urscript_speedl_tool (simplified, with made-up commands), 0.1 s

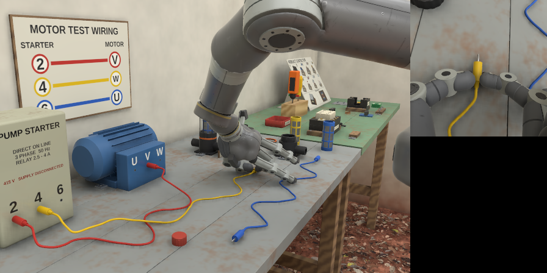R 145 358 1028, 43 73 53, 86 -17 -48, 5, tips 0 -17 158, 30 108 169, 0 11 161, -30 109 169. Base. Camera 372, 0 25 97, 100 -1 0

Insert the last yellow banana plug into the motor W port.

speedl(in_tool([0.040, 0.010, -0.045, 0.00, 0.00, 0.00]), a=5)
rq_move(255)
set_thumb([0.000, 0.000, 0.000])
set_index([0.000, -0.022, 0.013])
set_middle([0.000, 0.000, 0.000])
set_ring([0.000, -0.034, 0.018])
set_base([0.000, 0.000, 0.00])
